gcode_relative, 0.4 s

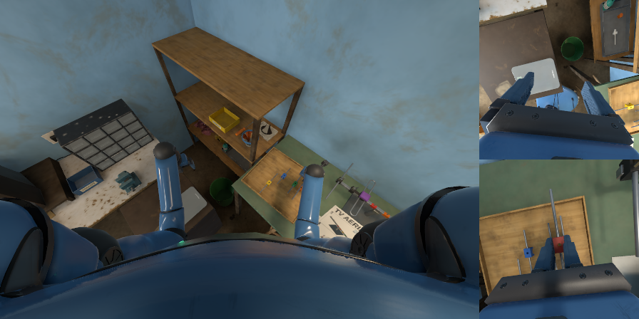R 462 -396 130, 30 -28 -91, -69 -72 -1, 21. L 477 273 238, 17 2 -98, 32 -95 3, 94. Base. Camera 98 -2 955, 51 -1 -86, -3 -100 0

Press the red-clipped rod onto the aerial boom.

T1 G91 G1 X-37.7 Y-72.5 Z36.3 A0.0 B0.2 C-0.6 S0.0
